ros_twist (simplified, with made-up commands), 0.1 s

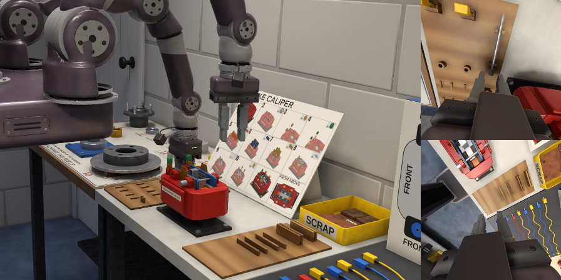R 393 -192 256, 1 0 -100, 94 -34 1, 28. L 475 138 40, 0 0 -100, -1 -100 0, 28. Base. Camera -314 -1185 557, 53 81 -25, 84 -54 4

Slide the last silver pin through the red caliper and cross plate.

right_twist: {linear: {x: 0.000, y: 0.000, z: 0.000}, angular: {x: 0.00, y: 0.00, z: 0.00}}
right_gripper: {position: 0.028}
left_twist: {linear: {x: 0.001, y: 0.005, z: -0.059}, angular: {x: 0.00, y: 0.00, z: 0.00}}
left_gripper: {position: 0.028}
cmd_vel: {linear: {x: 0.000, y: 0.000}, angular: {z: 0.00}}
